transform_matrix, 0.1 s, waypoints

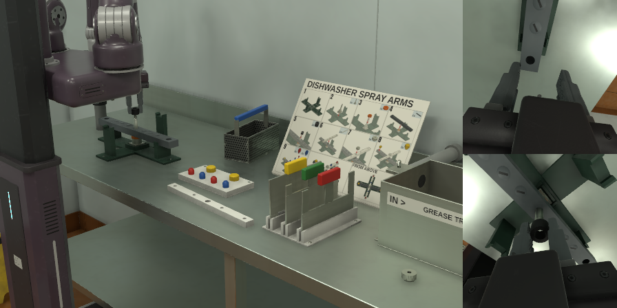R 305 108 920, 0 0 -100, 87 -50 0, 25. L 288 270 933, 0 1 -100, -100 0 0, 53. Base. Camera -941 -1704 1494, 64 70 -32, 73 -68 -2
right matrix: 0.502 0.865 -0.001 0.305 0.865 -0.502 0.004 0.108 0.003 -0.003 -1.000 0.920; gripper: 0.025
left matrix: 0.003 -1.000 0.003 0.288 -1.000 -0.003 0.007 0.270 -0.007 -0.003 -1.000 0.933; gripper: 0.053
base: 0.000 0.000 0.000

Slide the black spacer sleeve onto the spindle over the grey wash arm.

right matrix: 0.513 0.859 0.000 0.304 0.859 -0.513 0.007 0.108 0.006 -0.003 -1.000 0.900; gripper: 0.015
left matrix: 0.002 -1.000 0.004 0.288 -1.000 -0.002 0.002 0.270 -0.002 -0.004 -1.000 0.933
base: 0.000 0.000 -0.001
